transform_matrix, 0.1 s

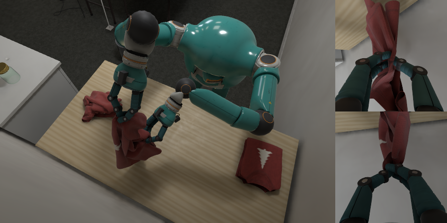R 662 -137 465, 67 -1 -75, 4 100 2, 0, tips 0 -1 142, 12 -4 142, -12 8 147. L 638 -85 261, 80 -25 -54, 48 81 33, 0, tips 0 7 143, 12 -7 145, -12 -7 145. Base. Camera 812 75 950, -40 -19 -90, -44 90 1
right matrix: -0.745 0.042 0.666 0.662 0.044 0.999 -0.013 -0.137 -0.666 0.020 -0.746 0.465; gripper: 0.000; thumb: 0.000 -0.001 0.142; index: 0.012 -0.004 0.142; middle: -0.012 0.008 0.147
left matrix: -0.355 0.478 0.804 0.638 0.525 0.813 -0.252 -0.085 -0.774 0.332 -0.539 0.261; gripper: 0.000; thumb: 0.000 0.007 0.143; index: 0.012 -0.007 0.145; middle: -0.012 -0.007 0.145
base: 0.000 0.000 0.000

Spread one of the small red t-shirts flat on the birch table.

right matrix: -0.741 0.147 0.656 0.661 0.180 0.983 -0.017 -0.136 -0.647 0.106 -0.755 0.468; thumb: 0.000 0.017 0.130; index: 0.012 -0.013 0.136; middle: -0.012 -0.014 0.135
left matrix: -0.370 0.453 0.811 0.636 0.451 0.851 -0.270 -0.102 -0.812 0.266 -0.519 0.252; thumb: 0.000 0.001 0.141; index: 0.012 -0.003 0.143; middle: -0.012 -0.003 0.143
